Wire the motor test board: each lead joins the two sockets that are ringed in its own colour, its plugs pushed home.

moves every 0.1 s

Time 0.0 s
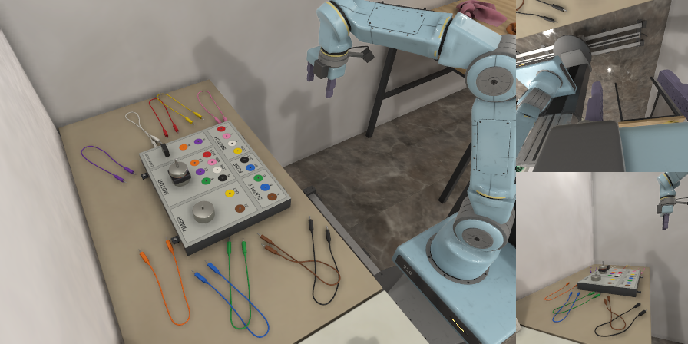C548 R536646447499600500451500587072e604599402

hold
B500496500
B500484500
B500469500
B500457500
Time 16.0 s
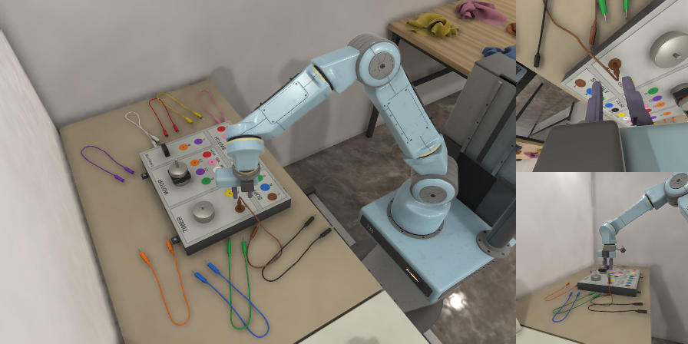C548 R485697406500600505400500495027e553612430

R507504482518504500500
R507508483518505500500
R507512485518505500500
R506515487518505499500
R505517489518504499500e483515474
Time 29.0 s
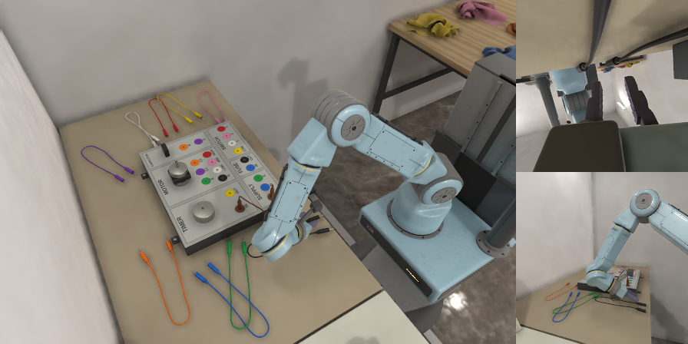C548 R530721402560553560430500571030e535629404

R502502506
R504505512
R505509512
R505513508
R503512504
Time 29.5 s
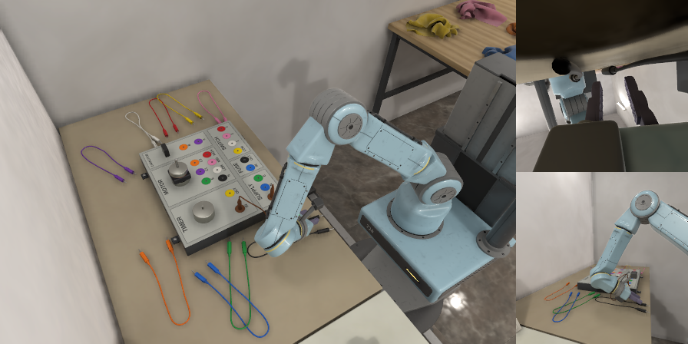C548 R532725406560553560430500571030e534630406

R502508502
hold
hold
R500500500500500500470
hold
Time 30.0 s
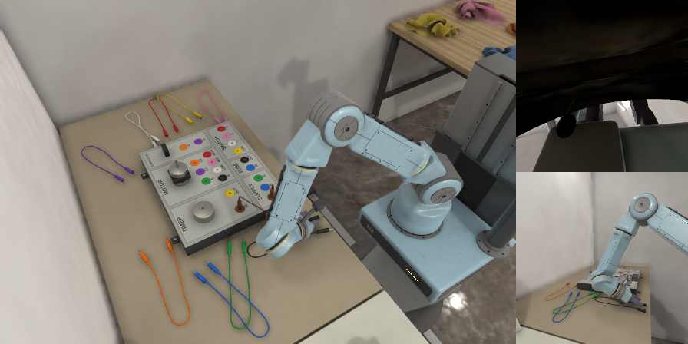C548 R532727407560553560430500571030e533631406

hold
hold
hold
hold
hold
hold
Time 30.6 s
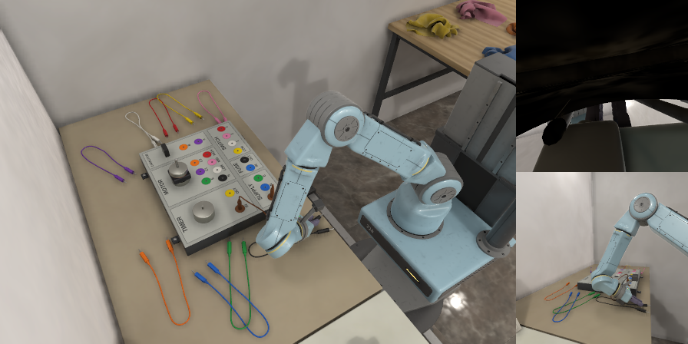C548 R532727407560553560430500571011e533631406

R500495500
R499488500499500501500e506492505
R497476500497498503500e516481507
R494466500495497505500e526472508
R493460500493495508500
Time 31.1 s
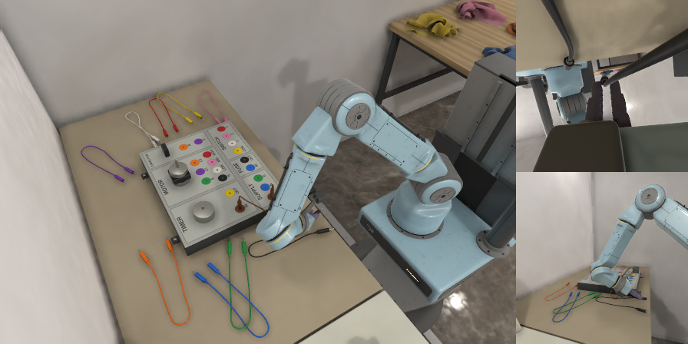C548 R531718407557558559428500570011e540623408

R492458502490493510500
R491458504489492511500
R489460506488492511500
R483466508488492510500
R477470511488492510500
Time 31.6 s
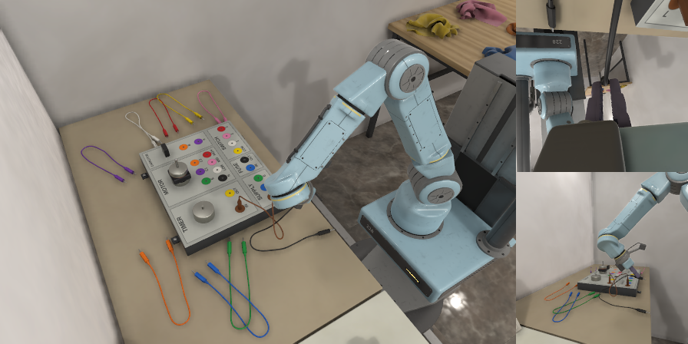C548 R525696409535579551419498559011e563606415

R472477513488492509500
R470482515487492509500
R468487516486491509500
R468490516487492509500
R467492516487492508500
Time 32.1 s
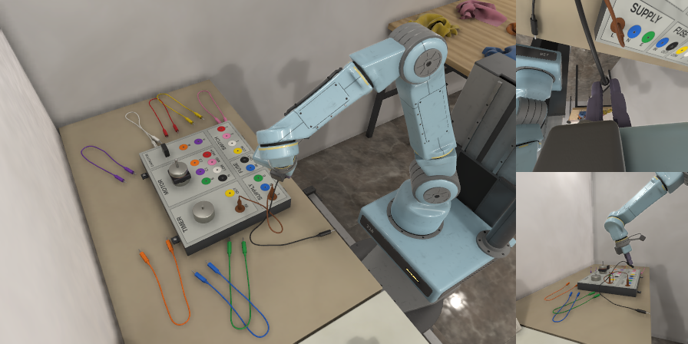C548 R509687417514593533411497546011e571602422

R467494517486492508500
R468496518485492508500
R468498518485492507500
R467499518485492507500e489509526
R466500518485491506500e486511529
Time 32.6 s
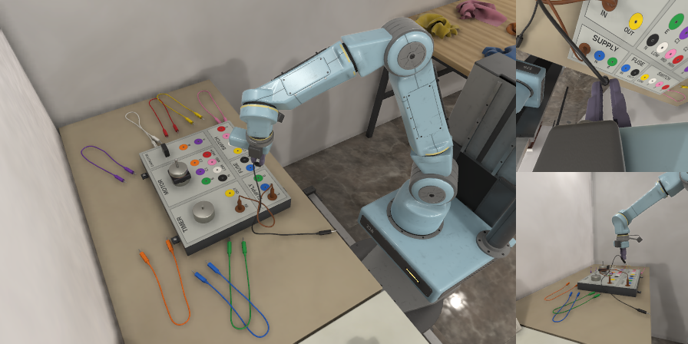C548 R491684426498600508406495532011e567605432

R467502519485491506500e483514530
R467504519485492505500
R468507518484492505500
R469512518484491504500
R473520517484491504500
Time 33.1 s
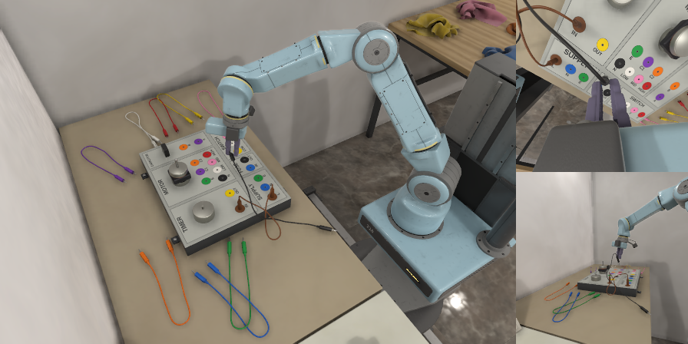C548 R473687437490597478402494517011e556616450

R478527513484492503500
R484533512484492503500
R489534510485492502500
R494529507487493502500
R498521503491495501500
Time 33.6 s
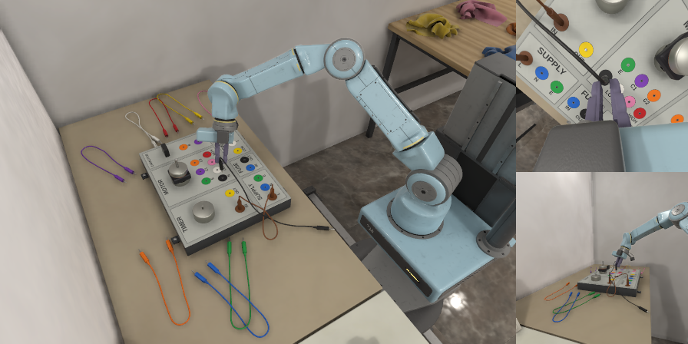C548 R465703443491586451400492504011e547634468

R501511501496497501500
R500505501
R500502500
hold
hold
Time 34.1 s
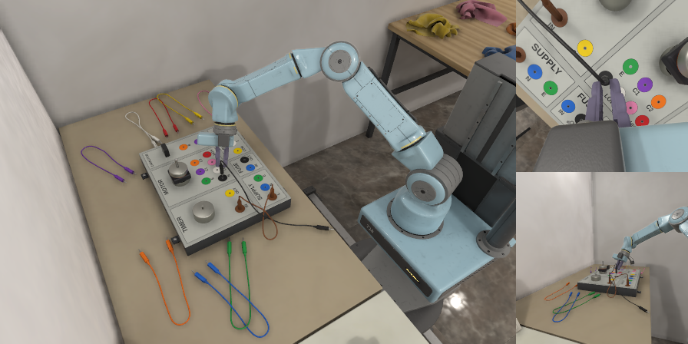C548 R465706443492585447400491502011e546637470

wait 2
R500502500499500499500
R500505500
R500507500
R500506500
R500506500
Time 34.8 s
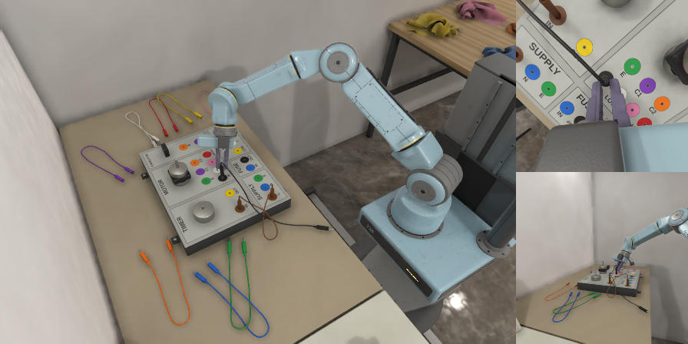C548 R465709443493584447400492502011e545638471

R500507500
hold
hold
hold
R500507500
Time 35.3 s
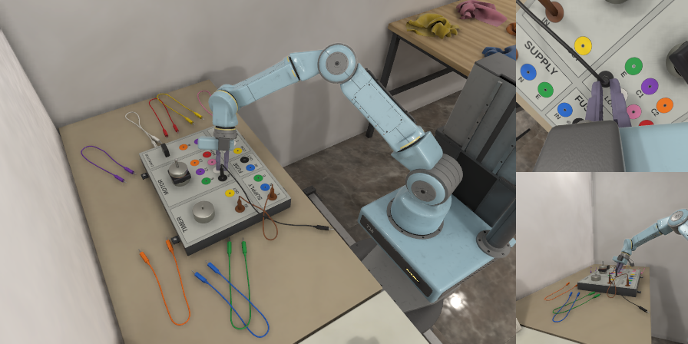C548 R465711443492584447400492502011e545639471

R500513500
R500513500501500499500
R500512499
R500506499
R500503499500500499500
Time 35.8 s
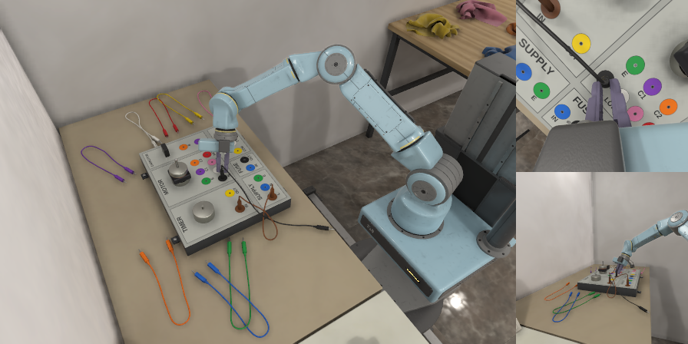C548 R465713443492584446400492502011e544640472

hold
hold
R500502499501500500510
R500502499501500500509
R500502499
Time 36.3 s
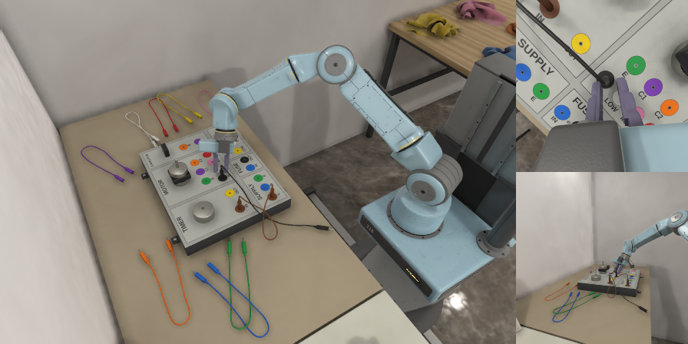C548 R465713443492584447400493502020e544640471

hold
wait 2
R500497501
R502492503
R504483507502503500500
R505477508505506499503
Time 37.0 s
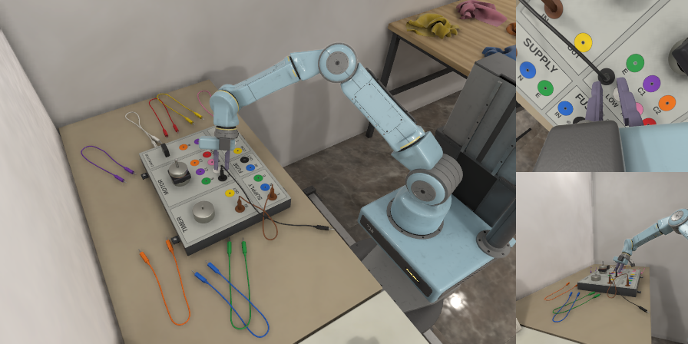C548 R466710445492585448400493504020e546637471

R507473505508510499500
R509472501510513498500
R512472496511514497500
R513475492511514497500
R516479488511514497500
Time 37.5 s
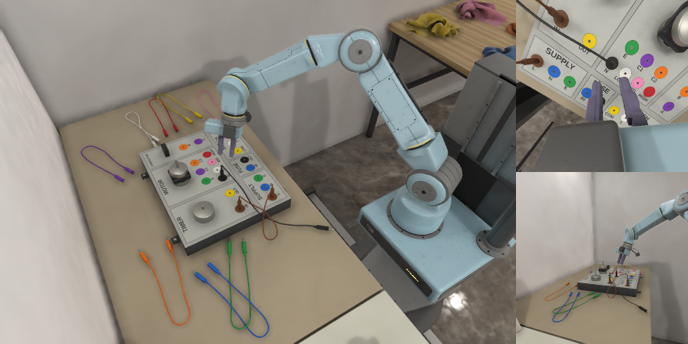C548 R471695444485593467404494526023e555620458

R519484485511514496500
R521489483511514495500
R523491481510514494500
R524494481510514494500
R524496481510514493500
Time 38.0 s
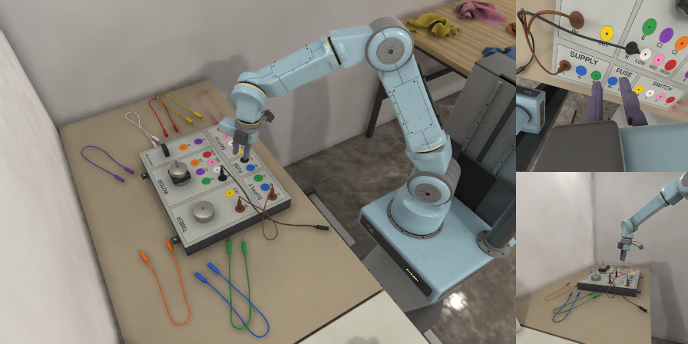C548 R483689435488599490413495550023e564608440

R523497482509514493500
R524498482509514493500
R524498482509514492500
R523499481508514491500
R523500481508514491500
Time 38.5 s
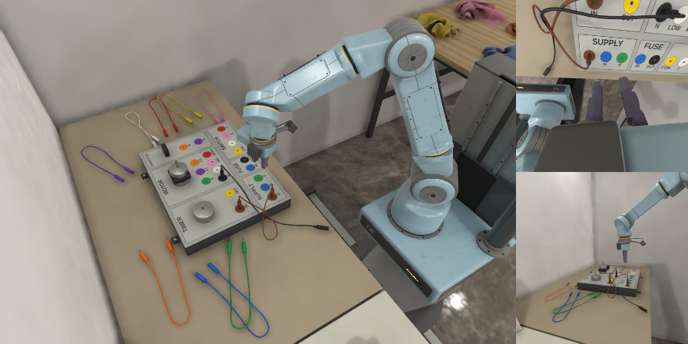C548 R496688425502600507429496570023e569604428

R524500481507514491500e501499490
R523500482506513490500
R524502482506513490500
R524503481506514490500
R523504482506514490500
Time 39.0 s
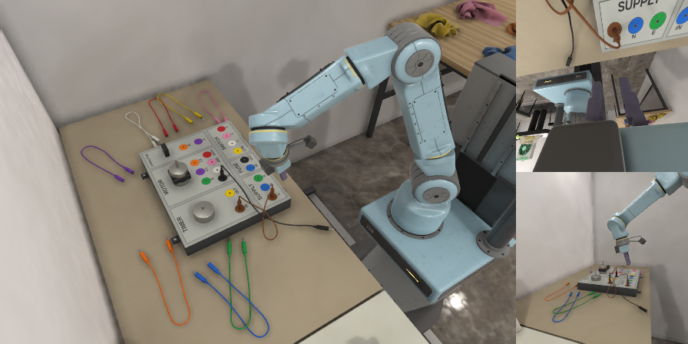C548 R509689415523596517449497586023e568603422

R522506482505514489500
R522507482504513489500
R522510484503513489500
R522513484502514488500
R519516485502514488500
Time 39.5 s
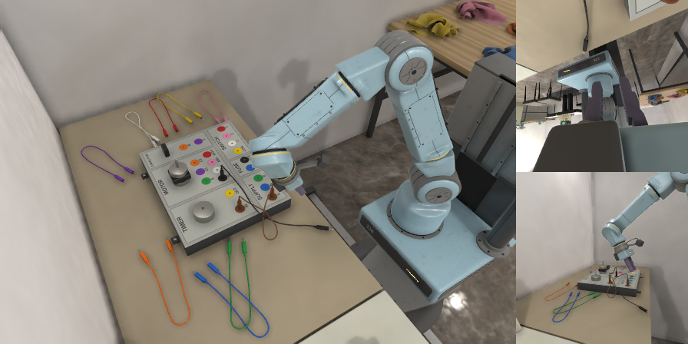C548 R521693405546588515473498596023e563606419

R517520487502514488500
R513524490501513489500
R510527492500513489500
R508529494500514488500
R506529495500514489500
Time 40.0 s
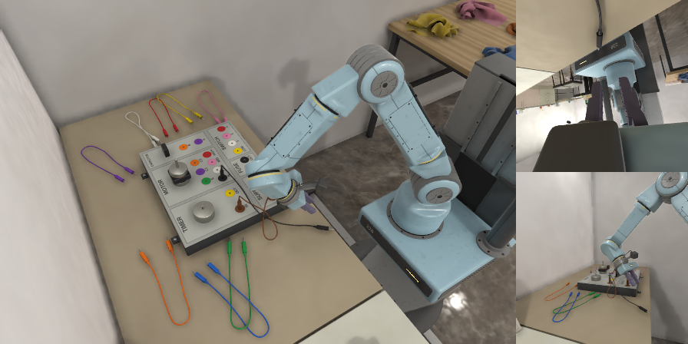C548 R528707400566575502498499600023e551614419

R505529496499514489500
R504528496498513489500
R502522498498510492500
R501516499498508494500
R500509500e491509508
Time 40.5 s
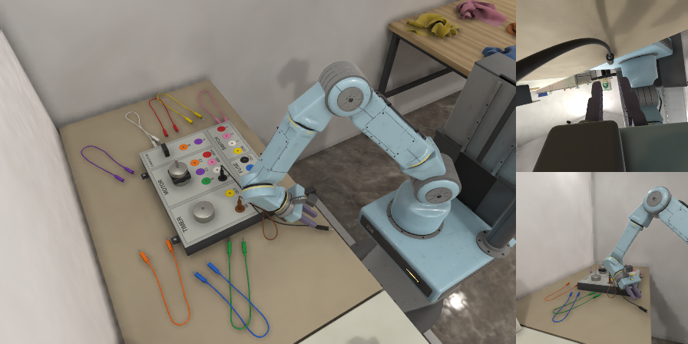C548 R530720398577562484520500598023e538624422

R499504500500501499500
R500501500
hold
hold
hold
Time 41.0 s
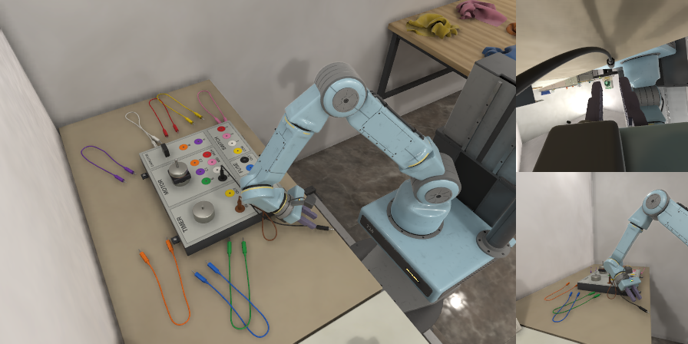C548 R530721398577561484520500598023e537625423

R506503502
R513507504
R513512503
R510515500500500501500
R506513499
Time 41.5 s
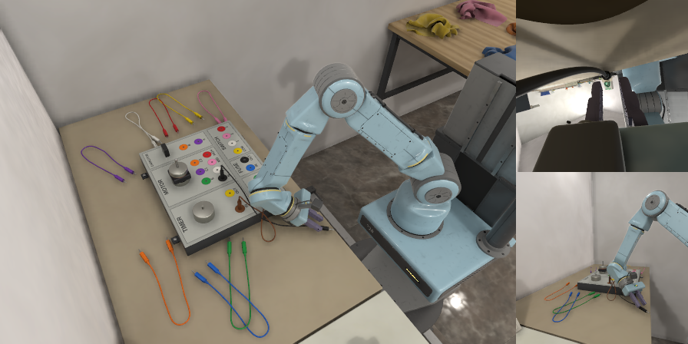C548 R535726399577562484520500598023e536626423

R503508500
R501504500
hold
hold
R500500500500500500477
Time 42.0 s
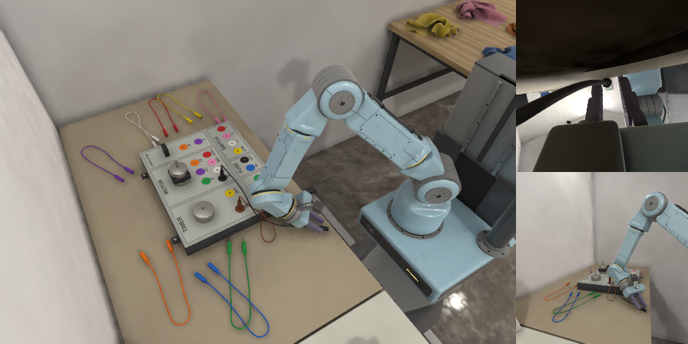C548 R535728399577562484520500598023e536627423

hold
hold
hold
hold
hold
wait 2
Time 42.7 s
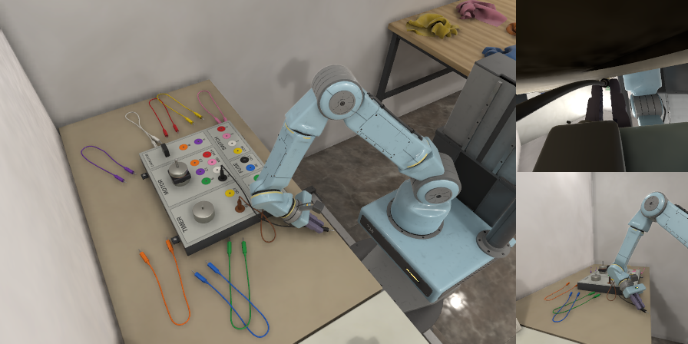C548 R535728399577562484520500598010e536627423

R499495500
R498488500500499500500
R496476501501497503500
R494465502501495506500
R494458503501492510500
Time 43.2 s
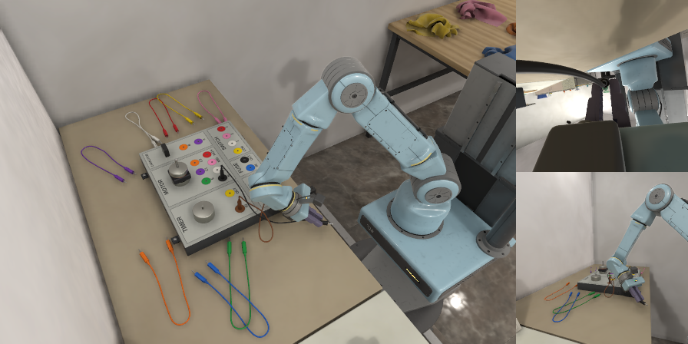C548 R534718400574565487516500599010e543620422

R493457504502489513500
R492456505502488515500
R491459506501489514500
R488463511500489514500
R484467516499488515500
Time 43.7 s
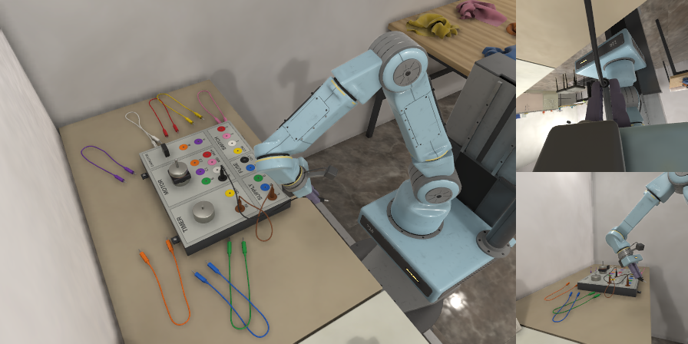C548 R529695403556583502496500600010e564605420

R479474520498488515500
R477480522498489514500
R476484525498489514500
R475487526497488515500
R475491526496489514500
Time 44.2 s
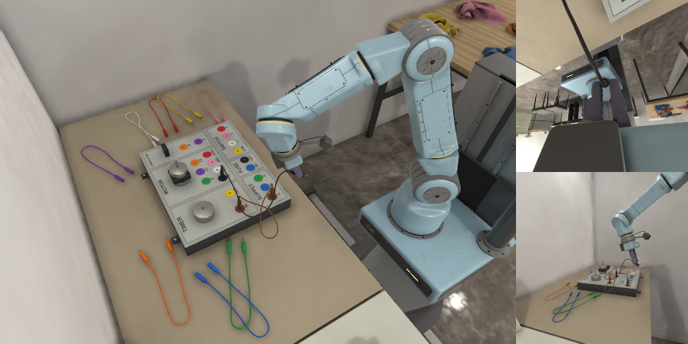C548 R517684416529595508474500596010e574601422

R475493527496489514500
R476495527495489514500
R477496527494489514500
R476497528494489514500
R476499529493489514500
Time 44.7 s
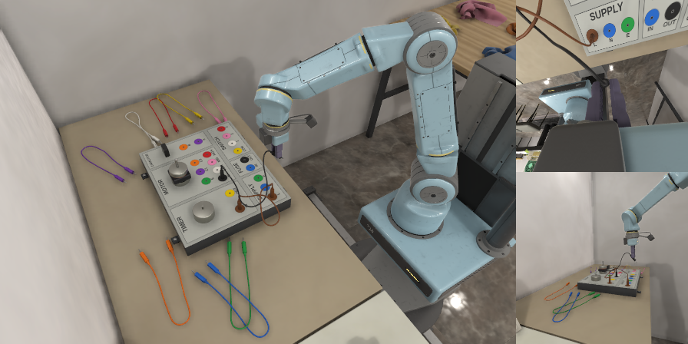C548 R503681431503600501453500588010e577600427

R476501529493489513500
R477502529492489512500
R476504530491489512500e493508527
R477506530491489512500
R477510529490489512500
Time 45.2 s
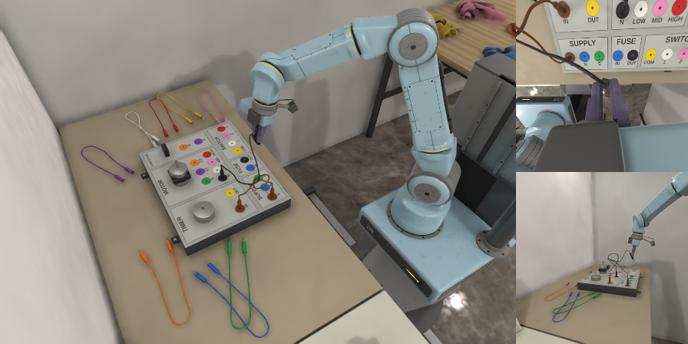C548 R490683447481597484435500576010e574603439

R479516527490488511500
R484524523489489510500
R488531518489489510500
R493536514488489510500
R496538512488489509500
